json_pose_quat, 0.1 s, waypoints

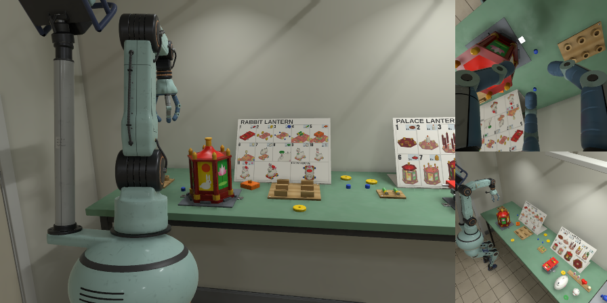R 359 91 1118, -1 0 -100, 85 53 0, 50, tips 0 -33 147, 28 16 147, -29 16 147. Base. Camera -889 -477 1274, 94 25 -21, 25 -97 -4
{"arm": {"position": [0.359, 0.091, 1.118], "rotation": [0.003, -0.484, -0.875, 0.001], "gripper": 0.050, "thumb": [0.000, -0.033, 0.147], "index": [0.028, 0.016, 0.147], "middle": [-0.029, 0.016, 0.147]}, "base": [0.000, 0.000, 0.000]}

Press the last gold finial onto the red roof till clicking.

{"done": true}
